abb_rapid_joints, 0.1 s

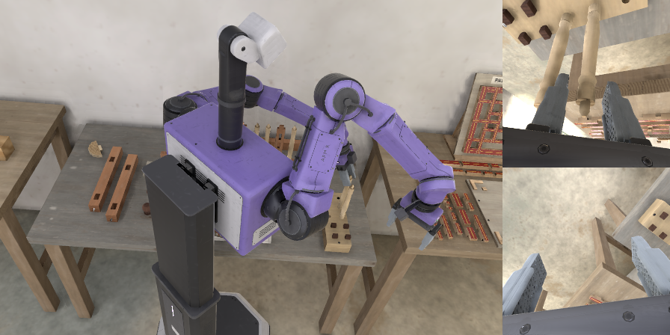R joints 160 -14 -40 126 47 -60 -40, 353 -414 390, 0 0 -100, 0 100 0, 94. L joints 85 8 75 68 86 54 146, 568 -100 212, 12 -45 -88, 97 26 0, 38. Torso joints 832. Base. Camera -478 -581 1276, 52 49 -69, 73 -68 7
T_ROB_R: MoveAbsJ [160.5,-14.5,-39.9,126.4,46.5,-59.9,-40.2], vmax, fine, tool0;
T_ROB_R: g_MoveTo 94.0;
T_ROB_L: MoveAbsJ [84.6,8.1,74.9,67.9,86.1,54.2,146.2], vmax, fine, tool0;
T_ROB_L: g_MoveTo 38.5;
Set_torso [831.6];
Set_base [0.0,0.0,0.0];

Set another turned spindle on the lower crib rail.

T_ROB_L: MoveAbsJ [84.6,8.1,74.9,67.8,86.1,54.2,146.1], vmax, fine, tool0;
T_ROB_L: g_MoveTo 0.4;
Set_base [-0.1,0.0,0.0];
